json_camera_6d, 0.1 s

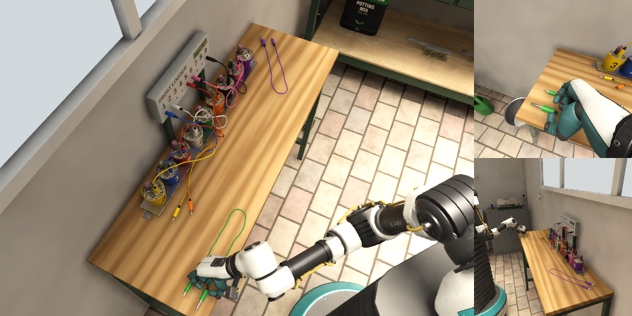R -87 364 1003, -20 80 56, -89 -39 24, 10, tips 17 29 106, 17 65 107, 6 44 74, -10 40 66, -22 39 59. Base. Camera 1064, -1 -51 -86
{"arm": {"position": [-0.087, 0.364, 1.003], "rotation": [-0.406, 0.453, -0.794, -0.891, -0.388, 0.235], "gripper": 0.010, "thumb": [0.017, 0.029, 0.106], "index": [0.017, 0.065, 0.107], "middle": [0.006, 0.044, 0.074], "ring": [-0.010, 0.040, 0.066], "little": [-0.022, 0.039, 0.059]}, "base": [0.000, 0.000, 0.000]}

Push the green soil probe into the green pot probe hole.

{"arm": {"position": [-0.090, 0.375, 1.011], "rotation": [-0.406, 0.453, -0.794, -0.891, -0.388, 0.235], "gripper": 0.011, "thumb": [0.017, 0.029, 0.106], "index": [0.017, 0.065, 0.107], "middle": [0.006, 0.044, 0.074], "ring": [-0.010, 0.040, 0.066], "little": [-0.021, 0.039, 0.060]}, "base": [0.000, 0.000, 0.000]}
